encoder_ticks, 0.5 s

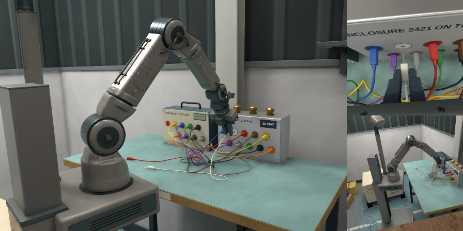R joints 12 34 16 102 -8 16 -6, 680 27 129, 49 11 -87, 21 -98 -1, 11. Torso joints 572. Base. Camera -335 -818 450, 63 76 -18, 77 -64 -4
2182,2429,2229,3213,1962,2228,1983,11,572,0,0,2048

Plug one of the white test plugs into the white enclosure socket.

2171,2448,2224,3178,1960,2244,1986,0,572,0,0,2048
